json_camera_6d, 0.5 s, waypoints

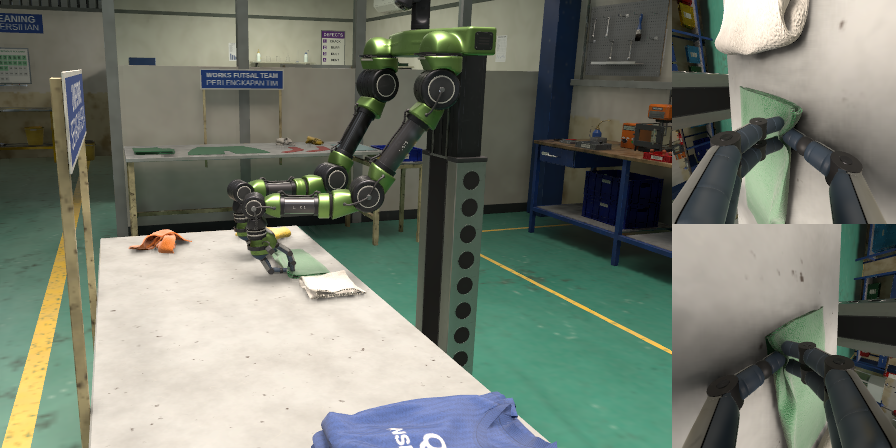R -225 87 2235, 65 65 39, 70 -72 4, 0, tips 0 -7 144, 12 6 146, -12 7 147. L -151 141 2026, 65 65 39, -69 72 -6, 0, tips 0 7 143, 12 -8 146, -12 -7 145. Base. Camera 1441, 1 -97 -23
{"right": {"position": [-0.225, 0.087, 2.235], "rotation": [-0.304, -0.247, 0.920, 0.697, -0.716, 0.038], "gripper": 0.000, "thumb": [0.000, -0.007, 0.144], "index": [0.012, 0.006, 0.146], "middle": [-0.012, 0.007, 0.147]}, "left": {"position": [-0.151, 0.141, 2.026], "rotation": [0.323, 0.226, -0.919, -0.686, 0.724, -0.063], "gripper": 0.000, "thumb": [0.000, 0.007, 0.143], "index": [0.012, -0.008, 0.146], "middle": [-0.012, -0.007, 0.145]}, "base": [0.000, 0.000, 0.000]}

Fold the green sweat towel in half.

{"right": {"position": [-0.231, 0.092, 2.234], "rotation": [-0.304, -0.248, 0.920, 0.693, -0.720, 0.034], "gripper": 0.000, "thumb": [0.000, 0.016, 0.130], "index": [0.012, -0.013, 0.136], "middle": [-0.012, -0.014, 0.136]}, "left": {"position": [-0.158, 0.146, 2.024], "rotation": [0.322, 0.226, -0.919, -0.679, 0.732, -0.058], "gripper": 0.000, "thumb": [0.000, -0.014, 0.131], "index": [0.012, 0.012, 0.136], "middle": [-0.012, 0.009, 0.137]}, "base": [0.000, 0.000, 0.000]}
